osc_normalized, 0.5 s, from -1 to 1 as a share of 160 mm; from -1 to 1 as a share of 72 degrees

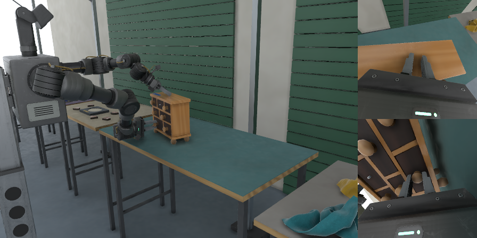R 645 26 74, 100 -9 0, 2 18 -98, 25. L 715 -33 257, 70 -33 -63, -43 -90 0, 20. Base. Camera -131 -1437 574, 52 81 -27, 83 -55 -3

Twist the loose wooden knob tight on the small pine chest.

[0.002, 0.002, -0.003, -0.235, 0.019, -0.001, 0.36, 0.000, 0.000, 0.000, 0.000, 0.000, 0.000, 0.63, 0.000, 0.000, 0.000]
